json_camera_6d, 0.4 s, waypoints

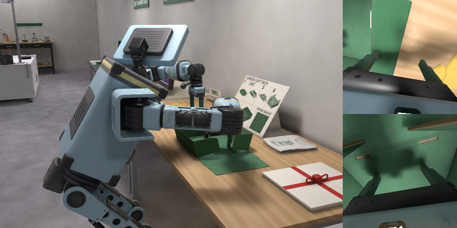R 222 159 1589, -3 92 40, -95 10 -30, 110. L 136 -30 1794, 2 97 23, -33 -21 92, 110. Base. Camera 1404, -1 -96 -27
{"right": {"position": [0.222, 0.159, 1.589], "rotation": [0.314, 0.387, -0.867, -0.949, 0.097, -0.300], "gripper": 0.110}, "left": {"position": [0.136, -0.030, 1.794], "rotation": [-0.944, 0.099, -0.314, -0.328, -0.214, 0.920], "gripper": 0.110}, "base": [0.000, 0.000, 0.000]}

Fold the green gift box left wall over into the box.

{"right": {"position": [0.222, 0.173, 1.593], "rotation": [0.314, 0.390, -0.866, -0.949, 0.100, -0.299], "gripper": 0.110}, "left": {"position": [0.153, 0.001, 1.759], "rotation": [-0.944, 0.097, -0.315, -0.329, -0.214, 0.920], "gripper": 0.110}, "base": [0.000, 0.000, 0.000]}
